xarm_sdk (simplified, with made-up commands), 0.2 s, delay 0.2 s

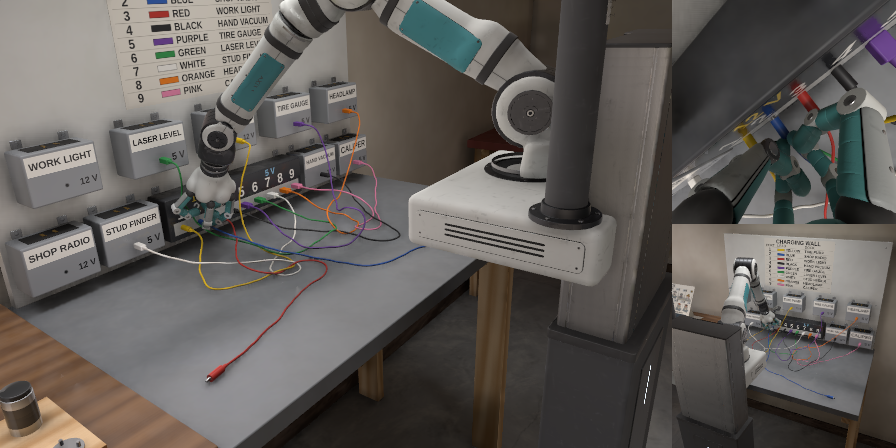R 746 156 76, 44 -7 -89, -89 5 -45, 17, tips 0 28 100, 25 -8 108, 9 7 143, -7 8 144, -25 -8 109. Base. Camera -276 904 526, 60 -71 -36, -78 -63 -5
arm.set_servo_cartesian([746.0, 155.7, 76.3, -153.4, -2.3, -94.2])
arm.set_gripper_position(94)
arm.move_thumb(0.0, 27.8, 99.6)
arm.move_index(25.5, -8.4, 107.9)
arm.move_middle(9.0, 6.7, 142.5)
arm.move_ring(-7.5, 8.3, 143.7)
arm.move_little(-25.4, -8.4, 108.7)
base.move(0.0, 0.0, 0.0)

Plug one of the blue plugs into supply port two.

arm.set_servo_cartesian([754.6, 154.4, 80.2, -152.7, -2.0, -94.1])
arm.set_gripper_position(16)
arm.move_thumb(0.0, 27.9, 99.6)
arm.move_index(25.0, -8.0, 108.3)
arm.move_middle(-1.9, -2.7, 133.6)
arm.move_ring(0.3, 1.0, 137.6)
arm.move_little(-25.5, -8.0, 109.5)
base.move(0.2, -0.1, 0.0)
